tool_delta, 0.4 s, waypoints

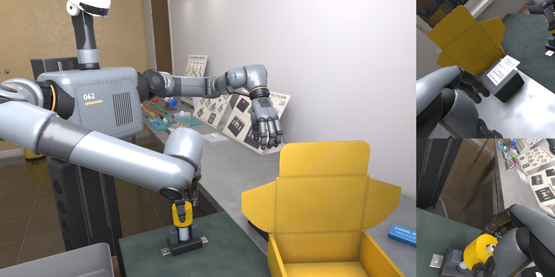R -79 387 639, -1 100 -1, -6 1 100, 39, tips 16 19 123, 26 75 125, 6 75 125, -15 68 121. L 159 295 885, 0 100 0, -23 0 97, 60, tips 16 -8 124, 27 -85 125, 6 -85 124, -16 -85 121. Base. Camera 496, -1 30 95, 100 4 0

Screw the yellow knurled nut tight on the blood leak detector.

R501499500499500577501t500499500i500501500m500501500r500501500 L500500500500500500499t500500500i500500500m500500500r500501500 B500500500
